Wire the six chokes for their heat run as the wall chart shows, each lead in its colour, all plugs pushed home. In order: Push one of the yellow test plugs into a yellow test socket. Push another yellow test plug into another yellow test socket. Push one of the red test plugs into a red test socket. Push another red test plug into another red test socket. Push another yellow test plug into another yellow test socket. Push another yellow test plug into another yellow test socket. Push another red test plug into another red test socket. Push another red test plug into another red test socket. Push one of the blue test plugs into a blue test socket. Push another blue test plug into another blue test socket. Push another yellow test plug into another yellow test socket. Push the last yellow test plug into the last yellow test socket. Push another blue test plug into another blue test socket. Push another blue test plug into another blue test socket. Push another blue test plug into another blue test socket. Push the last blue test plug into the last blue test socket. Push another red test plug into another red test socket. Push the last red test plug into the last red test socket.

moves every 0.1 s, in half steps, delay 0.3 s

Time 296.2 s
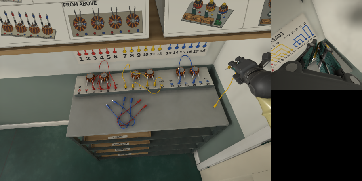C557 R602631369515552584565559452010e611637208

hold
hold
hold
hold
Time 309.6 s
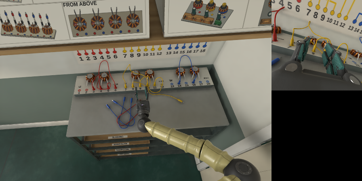C557 R503719392493500600600500507050e593673269

R550464481469506478500e521428451
R548470497461508472500e508422471
R549474506458508469500
R548476507456508468500
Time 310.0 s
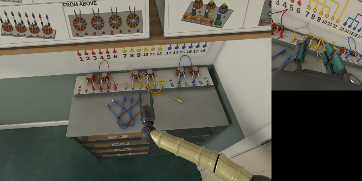C557 R510711377496512599600493505050e602664254

R547474509455506470500
R547476509454502468500
R547476512452498470500
R547474512451494472500
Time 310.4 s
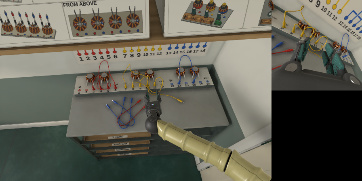C557 R520706378507540591596472505050e602646250

R547474512451488474500
R547474512452484480500e458424508
R548474513451480484500e464446510
R547476514452476490500
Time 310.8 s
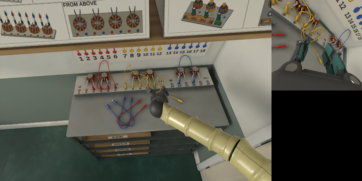C557 R530702380515566574587456522050e594624251

R546476516452474496500
R542480515453474498500
R542480515453472501500
R543480516455472505500
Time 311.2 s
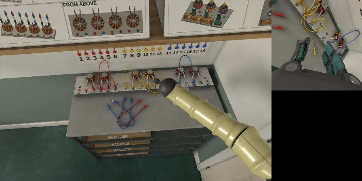C557 R540697383513586549576460551050e587612253

R552482518457472507500
R556486519458474505500
R552504518469482504500
R540530517482490501500
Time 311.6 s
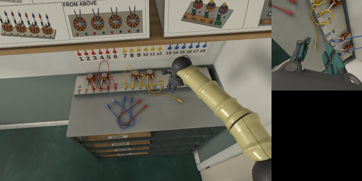C557 R549693386505597523565479573050e583613261

R527568508
R510598503
R500606500
R499592502
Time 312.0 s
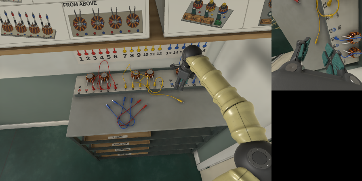C557 R560695390499600500554500584050e578619272

R498566499
R498540499
R498516499
R498504499
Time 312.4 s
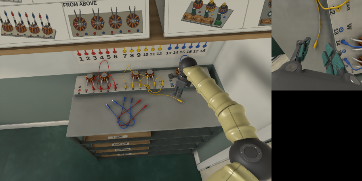C557 R561716390500600499554501584050e580628276

hold
hold
R504512498500500500480
R508528496
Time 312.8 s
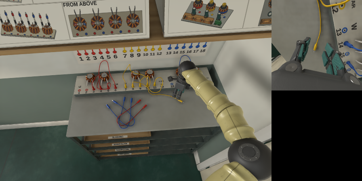C557 R561721390500600500554500584050e580630276

R508542496
R504548498
R501548498
R498544499
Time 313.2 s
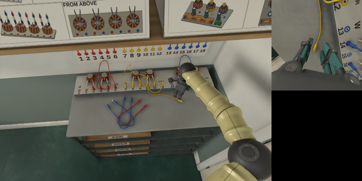C557 R562725389500600500554500584029e580631276

R498534499
R500520500
R498508499
hold
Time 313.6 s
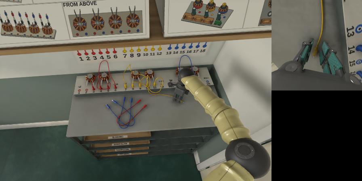C557 R563736389500600499554500584030e581636278

hold
R500500500
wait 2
R500500500500502500478
hold
R498500499500500500500
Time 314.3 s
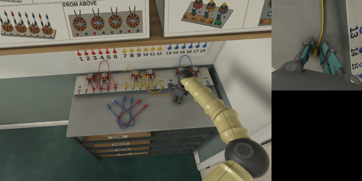C557 R563737389500600500554500584030e581637278

hold
hold
R499498502500500500496
R499488502
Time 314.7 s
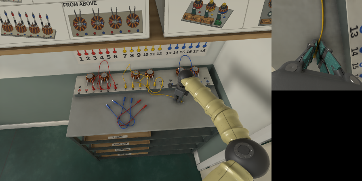C557 R563737389500600500555500584011e581637278

R498472499
R498442499
R497408500
R497382500
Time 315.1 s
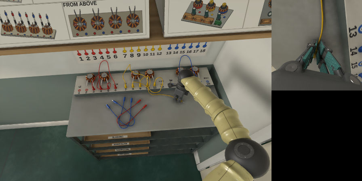C557 R563736389500600500555500584011e581637278

R498374499
R500372500
R497372500
R486382502507502498500
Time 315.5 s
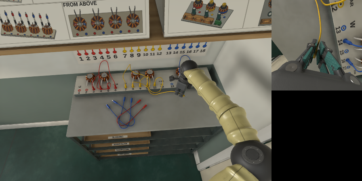C557 R563716389500600500555500584011e581629275

R472404506522508497500
R463432509537514496500e514456447
R459460511545520495500
R456476514549522496500
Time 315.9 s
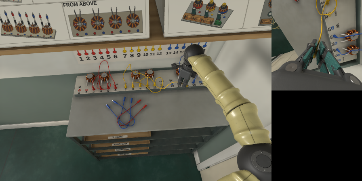C557 R561690390501600505556496583011e580619270

R456484514551524497500
R456486514551524500500
R455486515550524501500
R455488518549524506500
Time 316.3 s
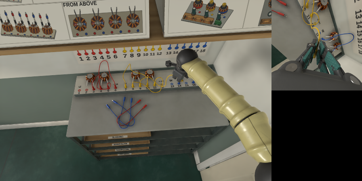C557 R552681392507593537567468568011e583611259

R454490522549522508500e503498492
R455490525551518512500e513520500
R458494528552514515500e522544507
R458494531551510520500
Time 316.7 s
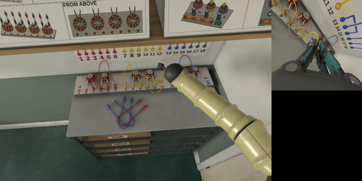C557 R544678395514577562576452543011e583605253

R458496533553506524500
R461496536551500525500
R465498538551496525500
R469498542550492527500e522598527
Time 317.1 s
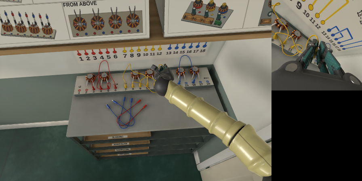C557 R534676402514548586587452512011e587613255

R468500546549488528500e510584533
R467506555541484532500e499576540
R464514568527484537500e492584549
R478528564514486534500e491582544
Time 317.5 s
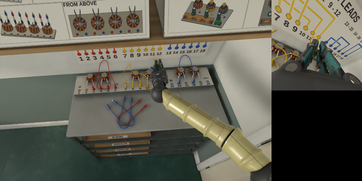C557 R528675409507521598594466501011e593633260

R504546544505492527500
R531562509502496520500
R554574477500500513500
R565588457
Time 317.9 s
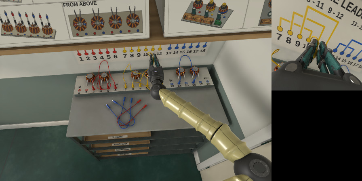C557 R521679423494501600600492506011e591648269

R560600453
R542604459
R520600472
R506582482
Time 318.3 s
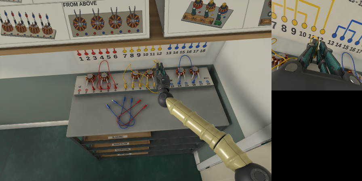C557 R531693419493501600600500507011e596662264

R500554490
R499528494
R498510499
hold
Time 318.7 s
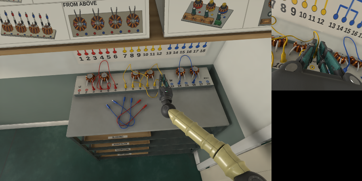C557 R537715413493500600600500507011e600674259

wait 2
R500500500
R501504498
R504506498
R507508498
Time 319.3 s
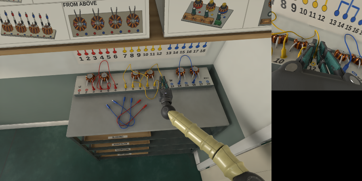C557 R538717412493500600600500507011e600677258

R504508498
R501510498
R500510500
R498510499
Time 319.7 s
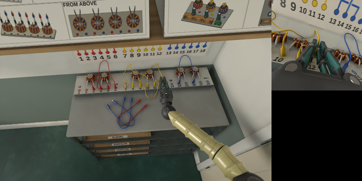C557 R539718412493501600600500507011e600677258

R498510499
R498512499
R499514502
R499516502
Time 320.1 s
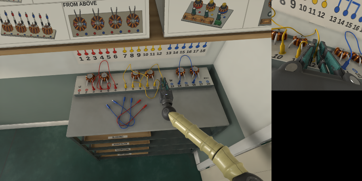C557 R539720412493500600600499507011e600678258

R499514502
R499518502
R499522502
R499524502
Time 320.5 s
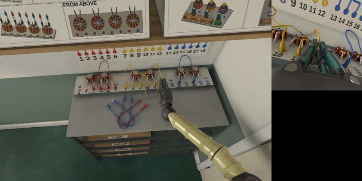C557 R539722412493500600600500507011e599680258

R499520502
hold
R500502503500500500500
R499502502497500500500
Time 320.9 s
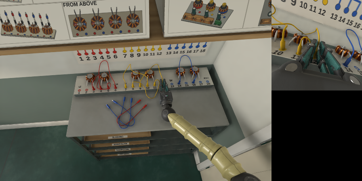C557 R539724412494499600600500506011e599681258

hold
hold
hold
hold
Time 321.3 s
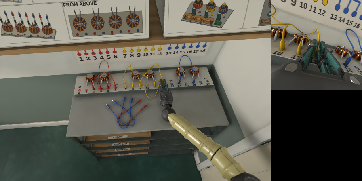C557 R539724412494499600600500506011e599681258

R500500500
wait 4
R499500502500500500539
hold
hold
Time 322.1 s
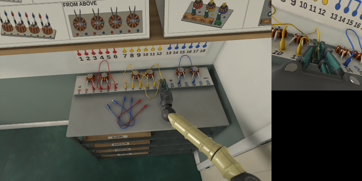C557 R539724412493500600600500507011e599681258

hold
R497498498
hold
R497496490
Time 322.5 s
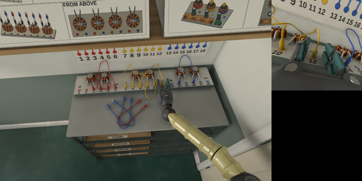C557 R539724412494500600600500506050e599681258

R499494476
R501486447
R506474415
R506464393
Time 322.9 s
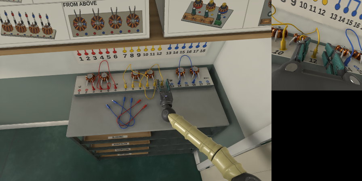C557 R539723410494500600600500506050e600680258

R505460384498498499500
R496462402490498500500
R476466433477500500500
R463472463465500496500
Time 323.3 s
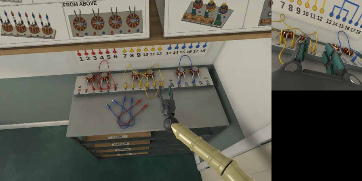C557 R540719394494500600600500506050e606677244

R461480485462498490500e498432506
R464484494462496487500e491440521
R467488497462492480500e489442524
R467486500465488470500e482432532
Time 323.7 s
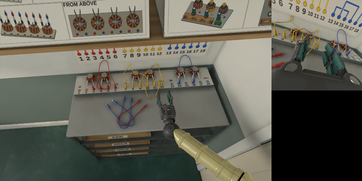C557 R536712379494515599600500506050e610667232

R469486501467484461500e477422538
R473486502469480458500
R476490501471476459500
R477492500474474459500
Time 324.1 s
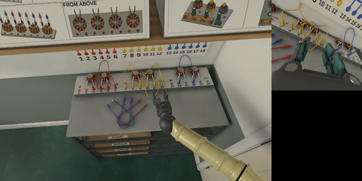C557 R528709378493544590597484515050e608654237

R479490501475470460500
R479490501474468462500
R478488503473468463500e436392539
R478490503474466465500e429394538
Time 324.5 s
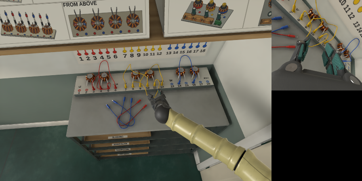C557 R524707378494560580586463535050e601635245

R478490503476464466500e430408537
R478490503475464467500e441434535
R476492501474462472500e451456536
R476494501473460473500e460474535
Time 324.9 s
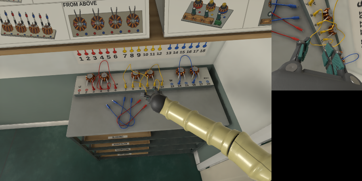C557 R518705378495576564558450564050e588613253

R476492504474458475500
R475492503475456477500
R476492501473456479500
R476494501475454480500
